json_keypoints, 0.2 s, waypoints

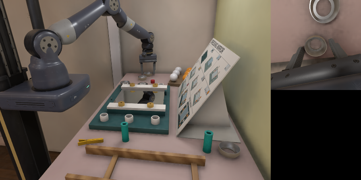R 410 512 23, 0 0 -100, -99 -16 0, 67. Base. Camera 558 -658 375, -19 91 -37, 98 18 -5
{"arm": {"points": [410.4, 512.3, 143.2, 453.4, 519.2, 23.2, 367.1, 505.3, 23.3]}, "base": [0.0, 0.0, 0.000]}

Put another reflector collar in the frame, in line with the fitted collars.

{"arm": {"points": [409.8, 512.6, 136.3, 452.9, 519.8, 16.4, 366.6, 505.9, 16.3]}}
